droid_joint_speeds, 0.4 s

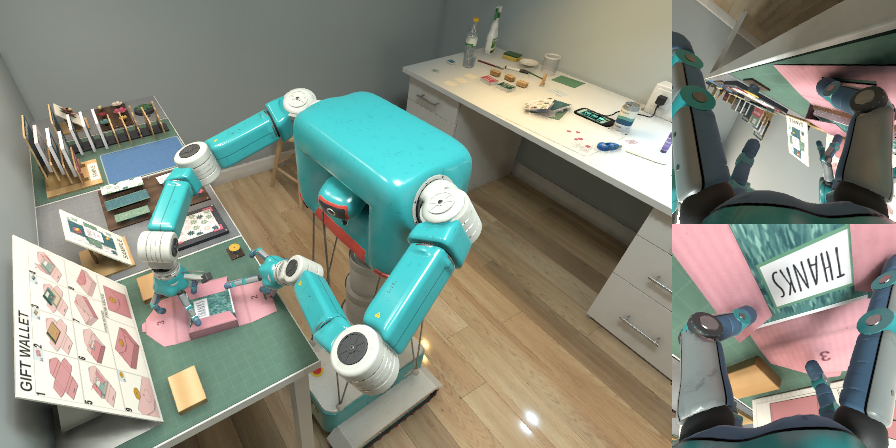R joints 73 25 -67 70 70 -94 48, 527 -121 33, -1 -14 -99, 99 16 -3, 70, tips 0 -41 123, 94 0 110, 0 42 124, -95 0 109. L joints 65 33 -90 121 18 -37 40, 324 -77 48, 21 -80 -57, 10 59 -80, 80, tips 0 46 123, 91 0 113, 0 -47 123, -96 0 109. Torso joints 421. Base. Camera 587 664 881, -43 -62 -66, -82 57 0

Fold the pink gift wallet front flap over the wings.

[0.00, 0.00, -0.03, 0.08, -0.02, 0.02, -0.14, 0.44, 0.000, 0.000, 0.000, 0.003, 0.000, -0.003, 0.000, 0.000, 0.000, 0.000, 0.000, 0.000, 0.03, -0.11, -0.01, 0.01, -0.04, -0.11, 0.10, 0.34, 0.000, -0.003, 0.001, 0.000, 0.000, 0.000, 0.000, 0.000, 0.000, 0.000, 0.000, 0.000, 0.000, 0.000, 0.000, 0.000]
